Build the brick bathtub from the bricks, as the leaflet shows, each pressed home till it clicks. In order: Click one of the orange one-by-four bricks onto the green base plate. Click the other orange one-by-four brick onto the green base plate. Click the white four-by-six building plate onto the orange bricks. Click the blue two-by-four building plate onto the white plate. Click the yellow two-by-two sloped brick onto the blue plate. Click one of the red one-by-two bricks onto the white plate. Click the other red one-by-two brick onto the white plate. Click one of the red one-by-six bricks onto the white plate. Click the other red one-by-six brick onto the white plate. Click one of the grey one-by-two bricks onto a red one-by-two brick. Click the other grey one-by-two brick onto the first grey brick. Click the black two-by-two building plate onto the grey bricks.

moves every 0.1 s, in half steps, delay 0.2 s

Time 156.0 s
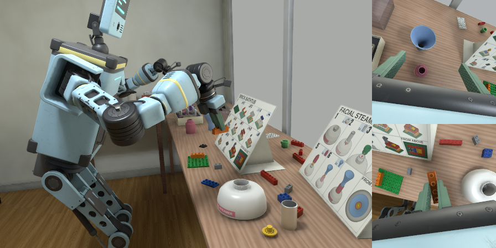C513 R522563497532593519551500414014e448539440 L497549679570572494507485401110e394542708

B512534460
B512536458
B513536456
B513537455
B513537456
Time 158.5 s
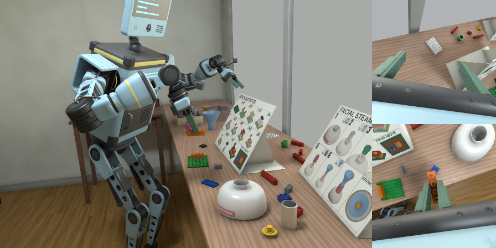C513 R500563493538593500500500400014e408539482 L572549663557572459456485412110e498542740

hold
hold
R501512515 L509514491502494504469
R501524531 L518530484505488506500e524472494
R502534542 L525540483507484510500e535496477
R500536547 L527546479506480511500e542534455
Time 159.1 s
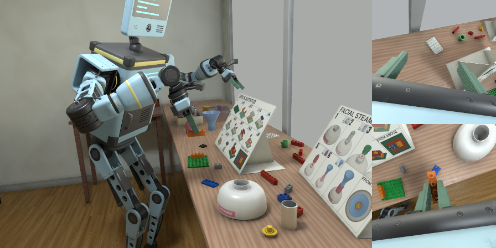C513 R500565496537593500500500400014e408539482 L573551662557573462459485410096e499541740

R500544556 L530554471506478512500e547550439
R501552567 L536562465508474516500e552546427
R502556573 L540568463509472518500
R501562576 L540574461509472518500
R501562579500502500500 L541574458508470519500
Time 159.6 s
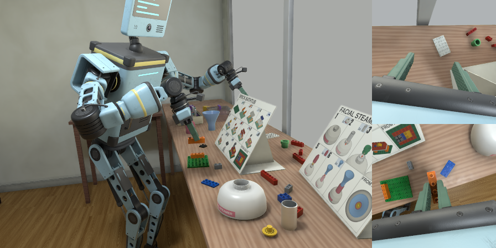C513 R501578513537593500500500400014e411547485 L583568653552583481483489402079e513550722

R501560579 L540572461506470520500
R502560578 L540572461506470520500
R501560576 L540574461504470520500
R500558568 L540574461501472520500
R499556555 L541574463501472520500
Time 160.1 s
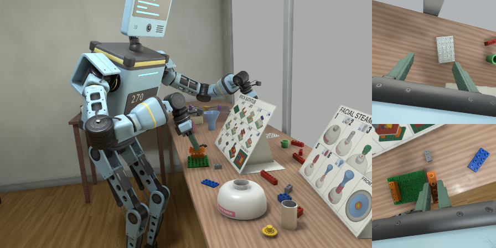C513 R501594533537593499499499400014e416557491 L593586643540592498509494401079e522557702

R502550538 L538570464500472518500
R499540521 L532564470499474516500e523476423
R499526507 L523554479498480514500e519470441
R499512503 L514542488497486508500e509480457
L506528495497492504500e502492474
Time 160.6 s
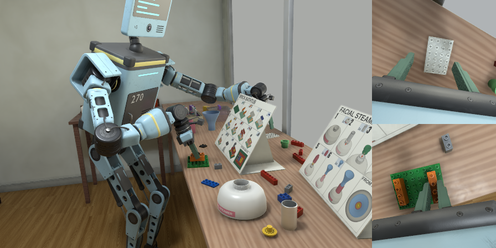C513 R501607544537593499499500400014e419566498 L604605633521597508536500407079e530554673

L502516499e501500488
hold
R500500500 L500500500500500500500
hold
hold
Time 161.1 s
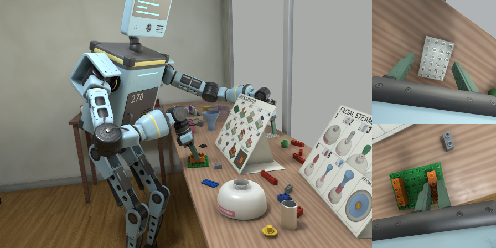C513 R501608544537593499499500400014e419566498 L605609632519598508540500408079e530553670

R503502501
R505504502502502499500
R504506503
R500506500500500500500
R500506500
hold
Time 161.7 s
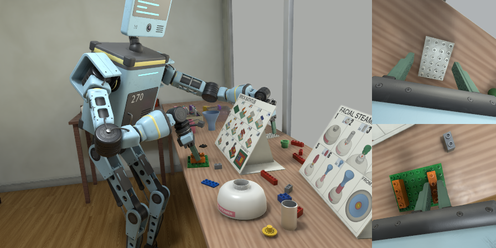C513 R501609544538593500498500400014e419567499 L605609632519598508540500408079e530553670

R500502500
hold
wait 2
R500504500
R500508500
R500510500
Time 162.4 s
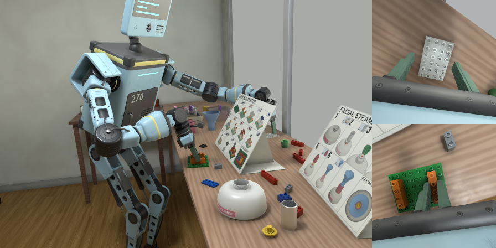C513 R501610544538593500498500400014e419567499 L605609632519598508540500408079e530553670

R498514501
R498518501
R500518500499500503500
hold
hold
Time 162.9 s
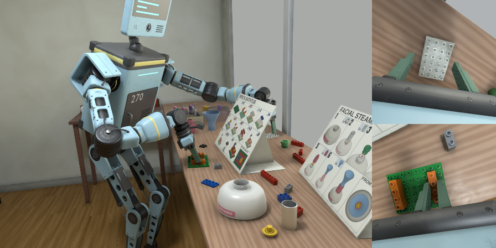C513 R502611544538592499498500400014e418568499 L605609632519598508540500408079e530552670

R497510499 L503508494502502499500
R500502500 L504514491
R500500500 L503520492502502499500
L503522496
L502520499500502500500
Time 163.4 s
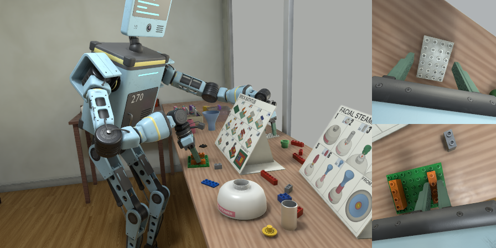C513 R502611544537593499498500400014e419568500 L605612631520598509538501408079e530553668

L499514498
hold
L500502500
hold
R500500500500500500510 L500500500500500500460
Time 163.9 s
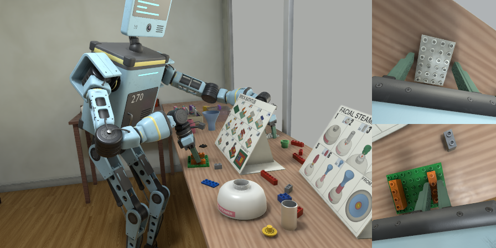C513 R502611544537593499498500400014e419568500 L605615631520598509538501407079e529553666

L500500500500500500460
L500500500500500500460
L500500500500500500460
L500502500500500500490
L500502500500500500490
R500490500 L498494501500500500490
R500472500 L495482503
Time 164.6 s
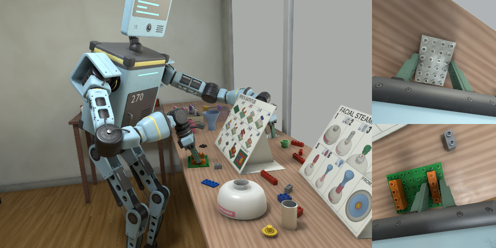C513 R502611544537593499498500400024e419568500 L605615631520598509538501407063e529553666

R501458493500494500500 L489462506500504500500
R502454478500484500500 L483444507503512501500
R505458459500476500540 L479426507503520501500
R510464438502468499540 L472410508503528501500
R512474424502464499540 L469402510503532501500
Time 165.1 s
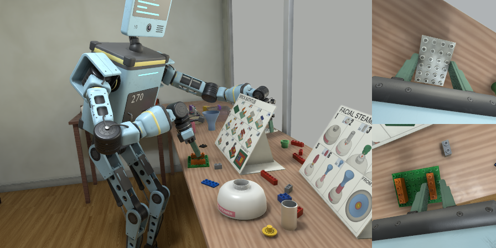C513 R502602541537593502507500400024e419564497 L602605632520598509532502405063e529553672

R514484416500464500535 L468398508503534501500
R516498415500464500500 L466398504503534501500e512462544
R516508415500464500500 L463398503504534498500e512454541
R515518417500464500500 L462398500502534499500e511442539
R515524417498464501500 L460398496502534499500e514428536
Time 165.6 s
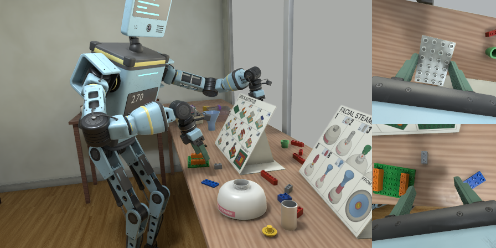C513 R506598520535593515539501408079e414554489 L594579634523597505502504400063e531547686

R514532427498466501500 L457402491503532501500e512422532
R512534442499470498500 L454404486501532502500e509420527
R509532457499476498500 L448406478500532500500e506420520
R506528472498484501500 L440416468500532500500e505424509
R502520483498492501500 L436430455500532500500e504428498
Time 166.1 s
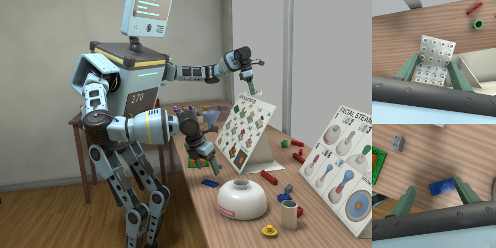C513 R510605500529592525565501424079e416551488 L582552632525597499471507405063e534528695

L430452440500532500500e504438487
L426474428500530500500e507460469
L426498424501530502500
L430514422500530500500
L430528422500530500500
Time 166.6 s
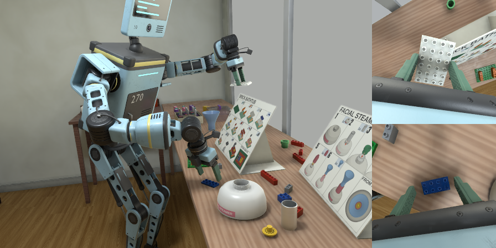C513 R510608497527593526569500428079e419552489 L562538617524597493444508417063e535512693

L431536423498530501500
L432546427498530501500
L434550431498528501500
L434556435501528502500
L437560436501528502500
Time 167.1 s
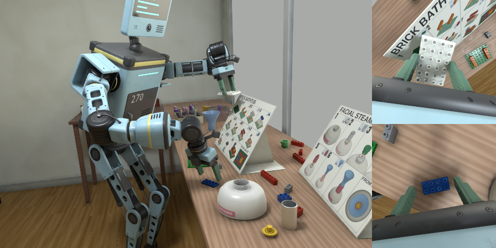C513 R510609497527593526569500428079e419552489 L543548596521597486423507436063e538515679

L438562438499528503500
L438566438499528503500e495528446
L440566437498528501500
L441568439499526503500
L442570440499526503500
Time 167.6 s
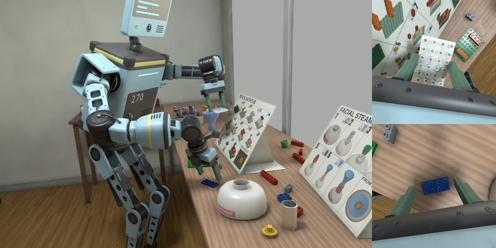C513 R510609497527593526569500428079e419552489 L526565579514597482409506459063e537523664

L445572443499526503500
L447574446499526503500
L448578448500526504500
L453580450502524504500
L460578458502522504500
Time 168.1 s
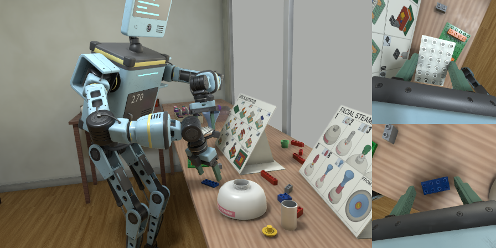C513 R510609497527593526569500428079e419552489 L510585563506598479401503483063e533534649

L470570468499518503500
L479556477499514503500
L488540486500508500500
L494522492500504500500
hold
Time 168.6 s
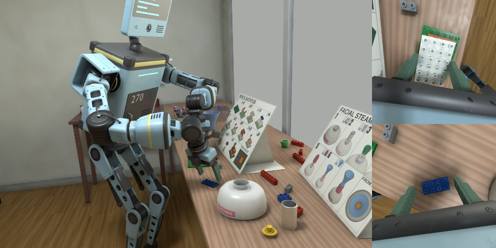C513 R510609497527593526569500428079e419552489 L501604553500598479400500501063e525545638

hold
hold
L496502500500502500500
L493506499498506501500
L496508500
L500510500
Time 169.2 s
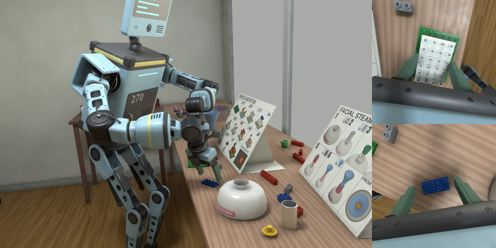C513 R510609497527593526569500428079e419552489 L500606553499598479400500503063e525546638

L500508500
L500506500
L500502500
hold
hold
